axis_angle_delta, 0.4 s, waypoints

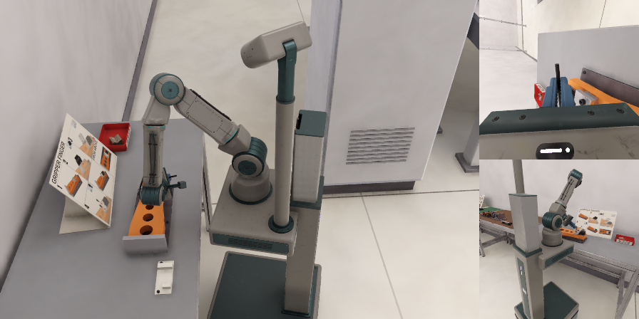R 374 32 152, 12 -87 -49, -31 43 -85, 5. Base. Camera -200 1219 1356, 18 -73 -66, -98 -21 -4

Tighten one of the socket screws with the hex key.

position: -0.1 -0.1 -1.6; rotation: -0.57 0.66 0.50 0.1; gripper: 0.0
base: 0.0 0.0 0.0
